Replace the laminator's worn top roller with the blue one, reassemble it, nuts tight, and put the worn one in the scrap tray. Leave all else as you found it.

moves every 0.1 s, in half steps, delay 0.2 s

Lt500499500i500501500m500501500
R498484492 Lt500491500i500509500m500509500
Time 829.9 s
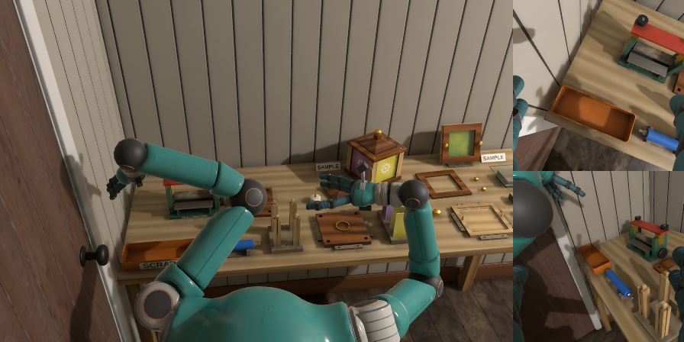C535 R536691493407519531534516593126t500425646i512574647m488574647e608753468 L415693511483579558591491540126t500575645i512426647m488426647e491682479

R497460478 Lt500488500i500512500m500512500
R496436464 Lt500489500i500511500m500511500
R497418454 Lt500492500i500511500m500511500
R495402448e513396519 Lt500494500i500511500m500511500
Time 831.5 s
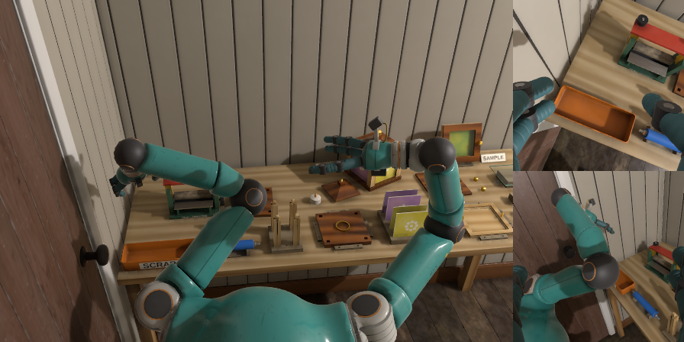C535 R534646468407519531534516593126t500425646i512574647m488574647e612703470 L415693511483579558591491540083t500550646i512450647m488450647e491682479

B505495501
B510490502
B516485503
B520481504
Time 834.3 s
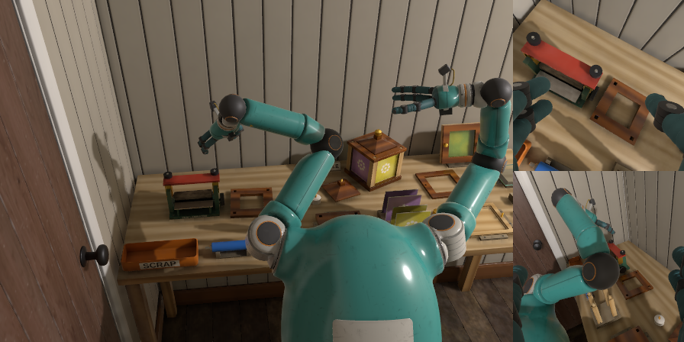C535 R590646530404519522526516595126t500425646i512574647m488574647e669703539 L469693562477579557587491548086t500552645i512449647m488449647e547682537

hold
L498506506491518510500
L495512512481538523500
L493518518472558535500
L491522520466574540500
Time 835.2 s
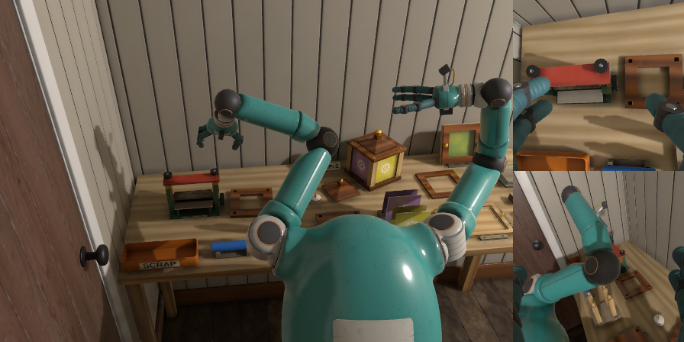C535 R591646530405519523526516595126t500425646i512574647m488574647e669703539 L467698567482588545594528481086t500552645i512449647m488449647e543681539

L489526525466598532500e479492509
L489526523468598528500e477492509
L491526524471600524500e475492509
L491528524471600520500e475492509
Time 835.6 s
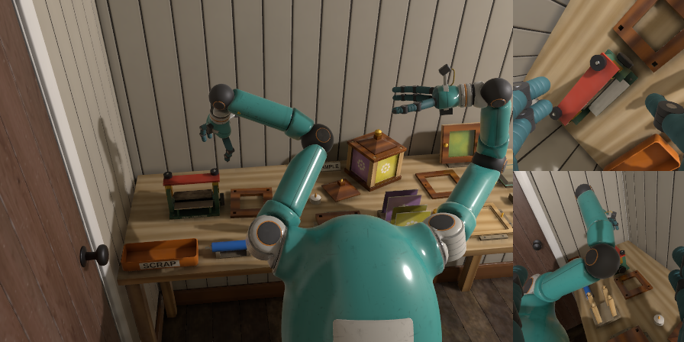C535 R591646530405519523526516595126t500425646i512574647m488574647e669703539 L464704572487594532548534419086t500552645i512449647m488449647e538679541

L491526526473602519500e473490509
L489526525475602515500e471490508
L489526523475604511500e467490510
L491526524478604507500e465490510
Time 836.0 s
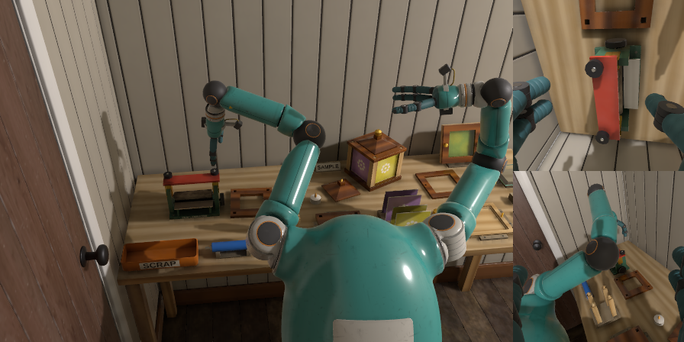C535 R591646530405519523526516595126t500425646i512574647m488574647e669703539 L463710577493598518473516405086t500552645i512449647m488449647e532677543

L491526524480600503500e466492508
L491524522482590501500e467494508
L493518518488570499500
L495512512492548500500
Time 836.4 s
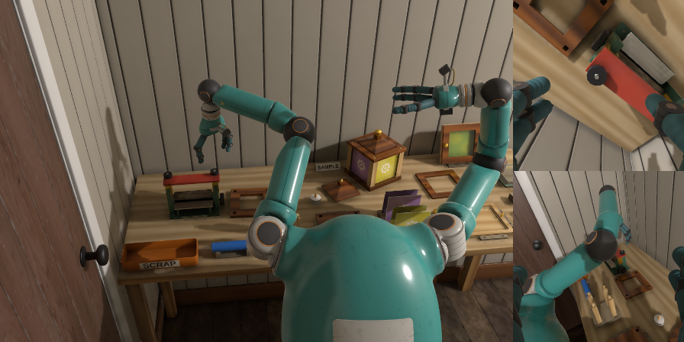C535 R591646530404519523526516595126t500425646i512574647m488574647e669703540 L461716581498600506419502441086t500552645i512449647m488449647e526676545

L498506504496524500500
hold
hold
L500510500500516500500t500494500i500503500m500503500
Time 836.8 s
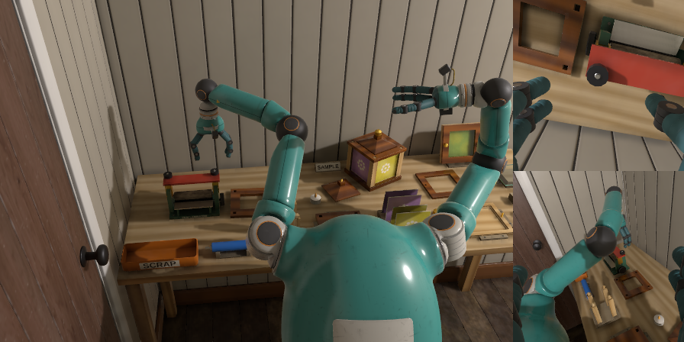C535 R591646530405519523526516595126t500425646i512574647m488574647e669703539 L460718584500600500403500476086t500552645i512449647m488449647e522675546

L500522500500534500500t500486500i500511500m500511500
L498536500500546500500
L498546498500550500500t500493500i500511500m500511500
L500554498500536500500t500497500i500512500m500512500e508508502
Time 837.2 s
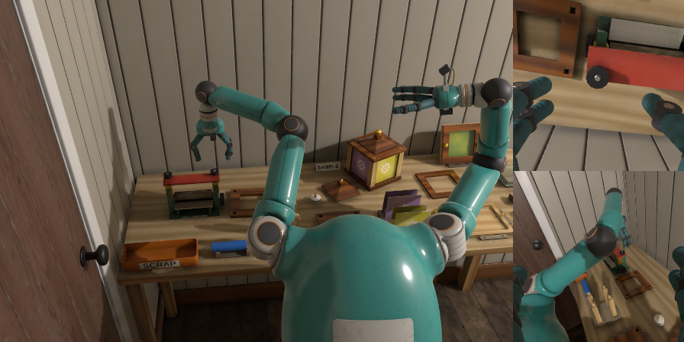C535 R591646530405519523526516595126t500425646i512574647m488574647e669703539 L460722584500600500400500493071t500543646i512455647m488455647e523676546

L500554500500516500500t500493500i500512500m500512500
L500540500t500489500i500512500m500512500
L500526500t500488500i500513500m500513500
Lt500488500i500513500m500513500
